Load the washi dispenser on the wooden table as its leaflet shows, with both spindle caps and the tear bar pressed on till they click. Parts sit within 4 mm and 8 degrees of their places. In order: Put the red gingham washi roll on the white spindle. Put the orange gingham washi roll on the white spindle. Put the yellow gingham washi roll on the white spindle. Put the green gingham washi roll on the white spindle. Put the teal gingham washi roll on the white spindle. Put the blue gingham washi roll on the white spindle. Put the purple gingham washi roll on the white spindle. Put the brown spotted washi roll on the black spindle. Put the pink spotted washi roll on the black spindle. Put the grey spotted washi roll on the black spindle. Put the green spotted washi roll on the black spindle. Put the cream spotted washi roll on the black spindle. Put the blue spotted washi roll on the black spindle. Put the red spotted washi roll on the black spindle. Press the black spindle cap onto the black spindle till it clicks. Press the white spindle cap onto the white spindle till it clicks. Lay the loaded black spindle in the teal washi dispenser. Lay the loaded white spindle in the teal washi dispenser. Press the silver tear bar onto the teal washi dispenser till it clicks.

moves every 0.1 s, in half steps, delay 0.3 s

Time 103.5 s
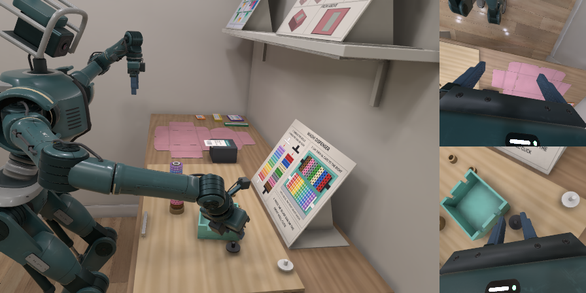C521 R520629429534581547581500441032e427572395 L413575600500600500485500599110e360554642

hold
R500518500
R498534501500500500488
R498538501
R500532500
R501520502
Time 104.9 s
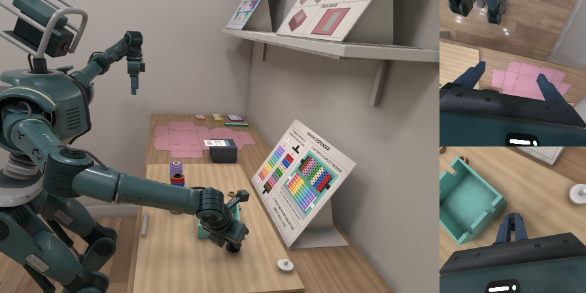C521 R520638430535581547581500441009e428575396 L413575600500600500485500599110e360554642

R500474500
R495446504
R477422519e476458476
R453414537 Le501504502
R430426556
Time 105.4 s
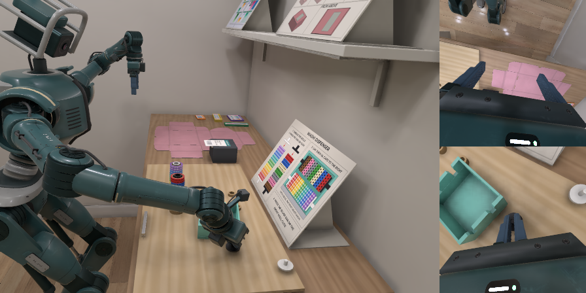C521 R520634430535581547581500441008e427573395 L413575600500600500485500599110e360554642

R414446568
R410450574
R408452573
R408452573
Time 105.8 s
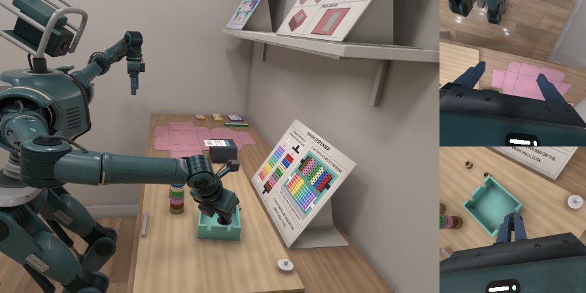C521 R508617439535581547581499441008e417566387 L413576600500600500485500599110e360555642

R408454573e472484487
R411458571e480484491
R417466566
R437486550
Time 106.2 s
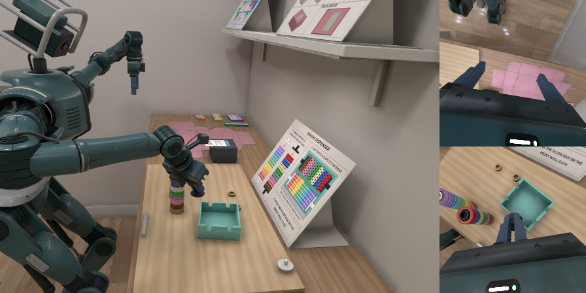C521 R488607455536581547580499441008e409564383 L413575600500600500485500599110e360555642

R459502532
R480508516
hold
hold
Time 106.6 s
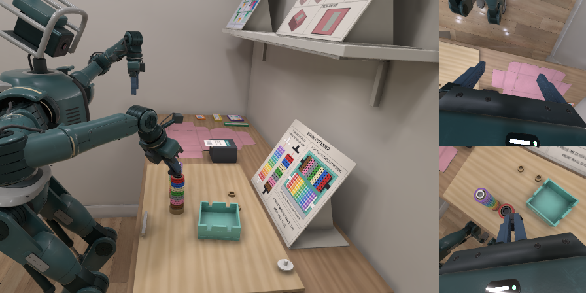C521 R473602467535581547580499441008e407562382 L413575600500600500485500599110e360555642

hold
hold
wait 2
R511504514
R522508528
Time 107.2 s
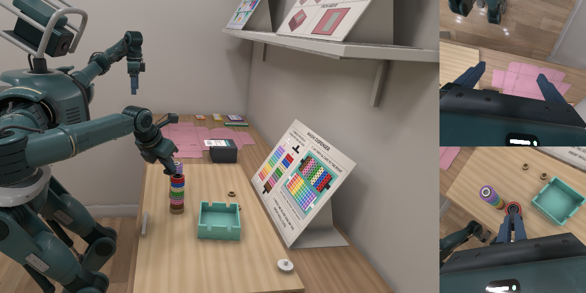C521 R471602468535581547581499441008e407562382 L413575600500600500485500599110e360555642

R526510533
R520510525
R511512514
R504514505
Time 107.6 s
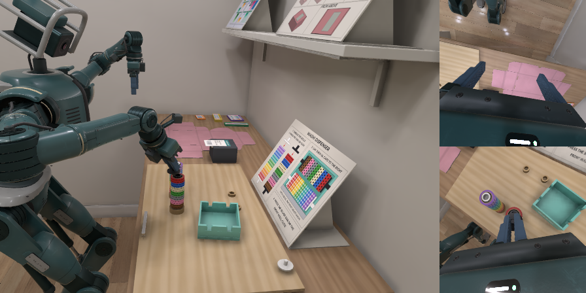C521 R475604473535581547581499441008e413561386 L413576600500600500485500599110e360555642

R500516500
R500516500
R500516500
R499518498
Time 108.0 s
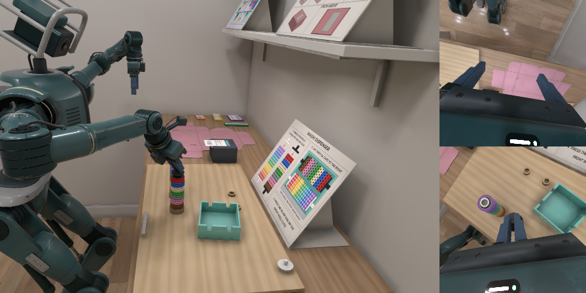C521 R477607475535581547581499441008e415561387 L413575600500600500485500599110e360555642

hold
R500516500500500503500
hold
hold
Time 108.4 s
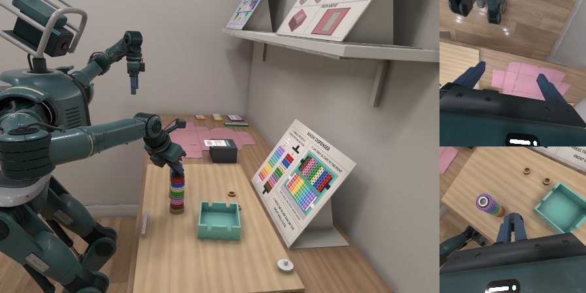C521 R477608475536580547581499441008e415562387 L412575600500600500485500599110e360555642

R500508500
R500500500498500504514
R500498500
hold
R500498500500500500500
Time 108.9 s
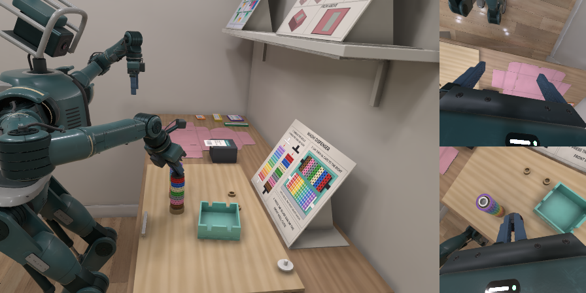C521 R477608475535581547581500441009e415562387 L413576600500600500485500599110e360555642

hold
R500500500
hold
hold
R500476500500500500510
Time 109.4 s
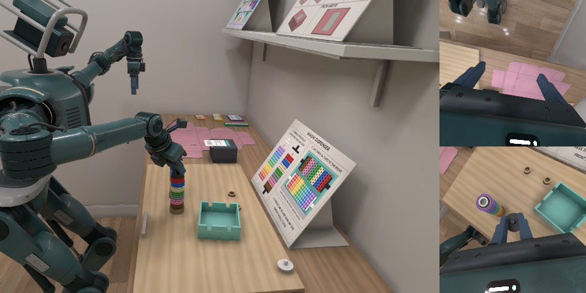C521 R477607475535581547581500441022e415562387 L413575600500600500485500599110e360555642

R506456495500502500500
R533462477500508500500
R561484454502518499500
R584512436502530496500
R598532424502538496500e504504502
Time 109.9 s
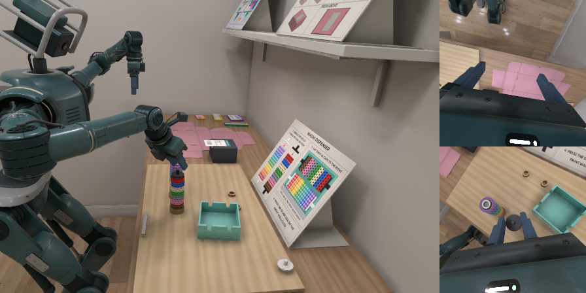C521 R479601473536581546579500439032e415560387 L413575600500600500485500599110e360555642

R605542420502544496500e509500505
R605542420503546495500
R603544418503550495500
R602542416502550493500
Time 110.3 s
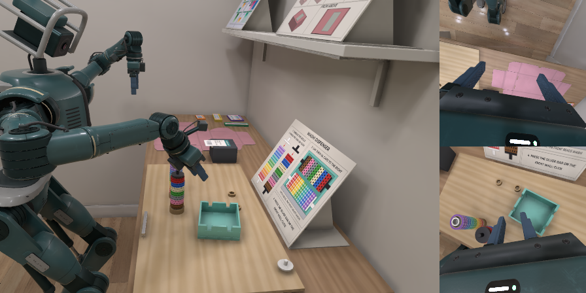C521 R499606457549579537560500420032e416561387 L413575600500600500485500599110e360555642

R602542416499550493500
R604542415499550493500
R602542416501548494500
R601542418501544494500
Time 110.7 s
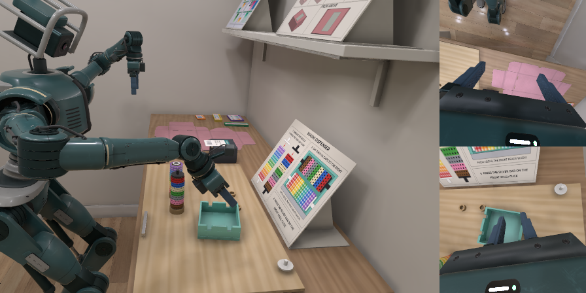C521 R522615439562576518528500404032e423563392 L413575600500600500485500599110e360555642

R596540421499536493500e558518564
R586536429498528494500e556526568
R567528447498516497500
R545524467499506498500
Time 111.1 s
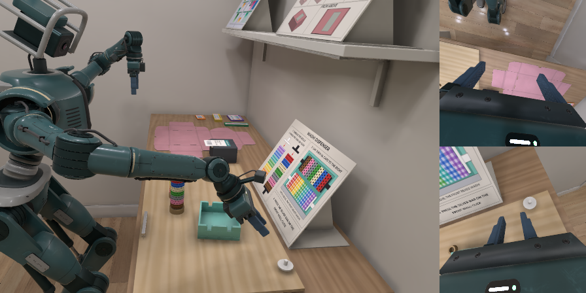C521 R543624421567574498496501400032e435567404 L413575600500600500485500599110e360555642

R525510483
hold
R502500499
hold
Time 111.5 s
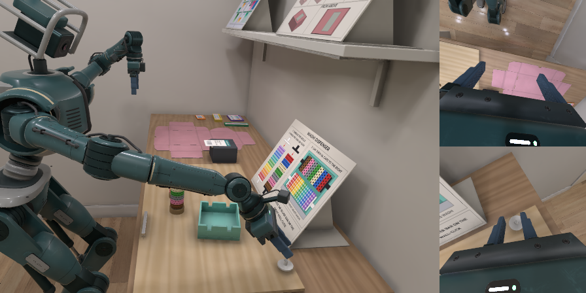C521 R553629413567574493489500401032e442574414 L413575600500600500485500599110e360555642

hold
R498518501
R496534501500500500488
R498540501
R500532500
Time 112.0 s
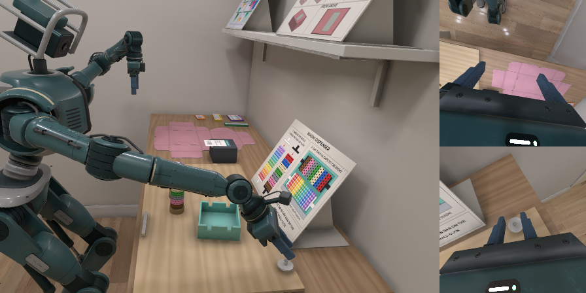C521 R553629413568573493489500401032e442575415 L413575600500600500485500599110e360555642

R500518503
R500506500
hold
R500500500500500500480
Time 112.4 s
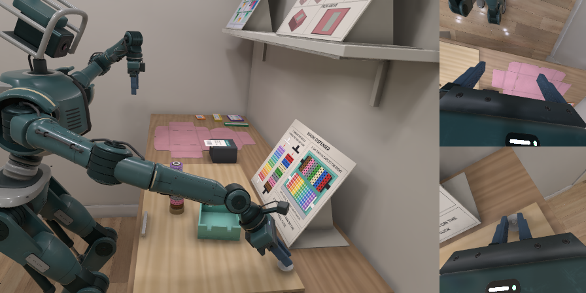C521 R553637413568573493489500401020e443578416 L413575600500600500485500599110e360555642

R500500500
hold
hold
hold
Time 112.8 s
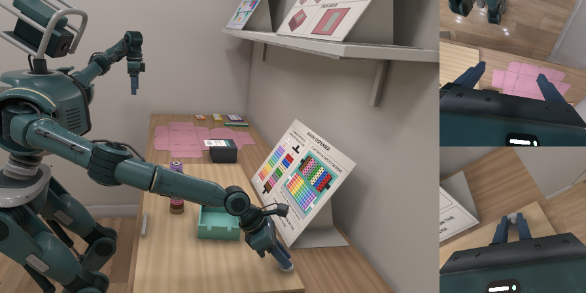C521 R553637413568573493489500401011e443578416 L413575600500600500485500599110e360555642

hold
R492480506
R482458516500494500500
R461450541500480500500
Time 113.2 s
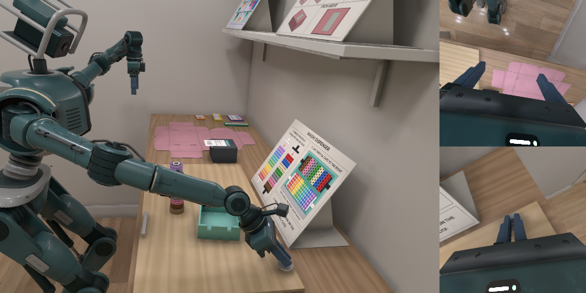C521 R553637413568573493489500401008e443578416 L413575600500600500485500599110e360555642

R439458564501466502500
R423460579501452502500
R416458587501442502500
R413458590501434502500
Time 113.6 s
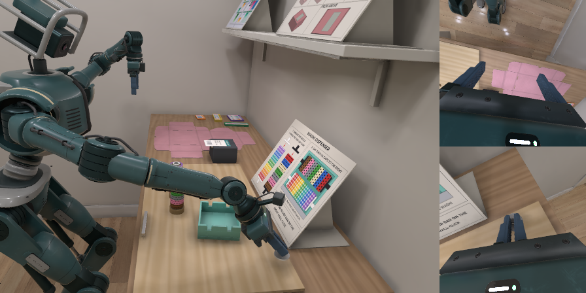C521 R547629419568573499499499400008e436570405 L413575600500600500485500599110e360555642

R413458590501430502500
R411456591503428500500
R410456589503426500500e479494483
R409456588501424502500
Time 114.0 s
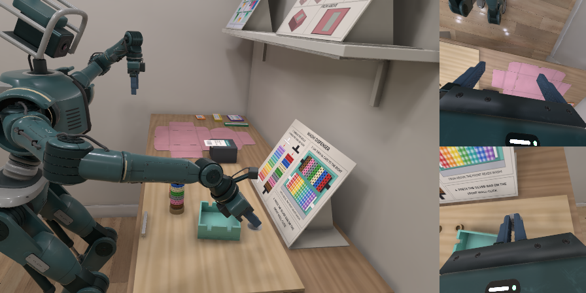C521 R529620438562573528541499409008e425568394 L413575600500600500485500599110e360555642

R409456588501424502500
R408458586501426502500
R406456585503428500500
R407456582503434500500
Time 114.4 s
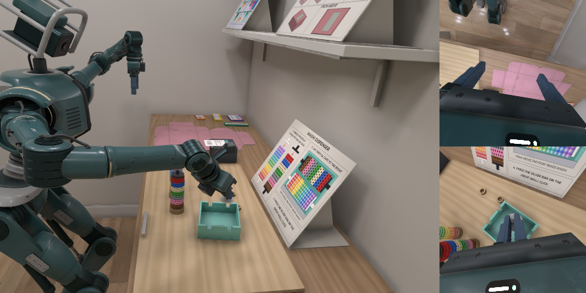C521 R510610456539574556582500443008e422567391 L413575600500600500485500599110e360555642

R408458581501438502500
R411474578500448500500
R419496572500462500500e519496518
R438510554501478502500e510498510
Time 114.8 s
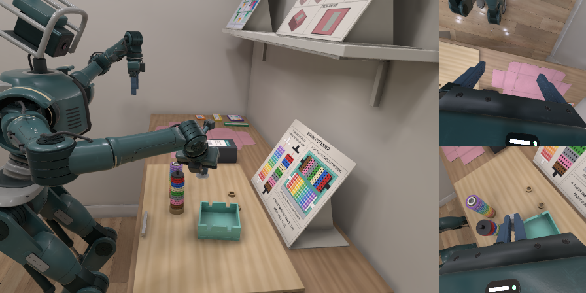C521 R490601474507573568600500491008e426566394 L413575600500600500485500599110e360555642

R461518534501490502500e502500503
R482514516
R495504507
hold
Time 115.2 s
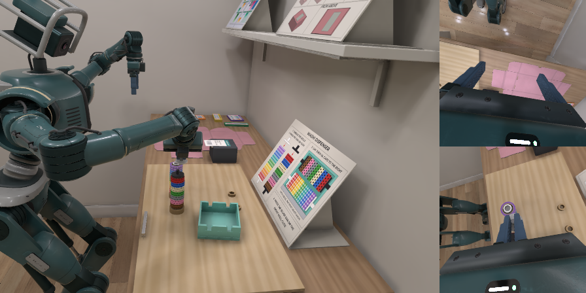C521 R474601488490573567599500515008e428566396 L413576600500600500485500599110e360555642

hold
hold
hold
hold
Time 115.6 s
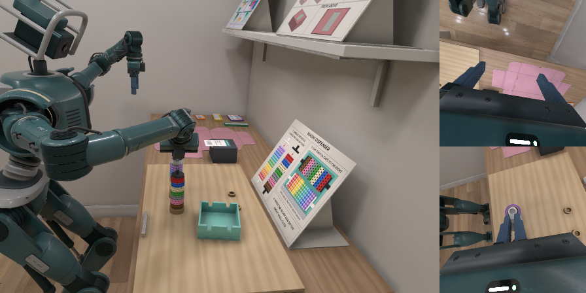C521 R473602489490573567599500515008e428566397 L413575600500600500485500599110e361555642

R496504518
R492508535
R491510540
R494510531
R496512518
R498514507
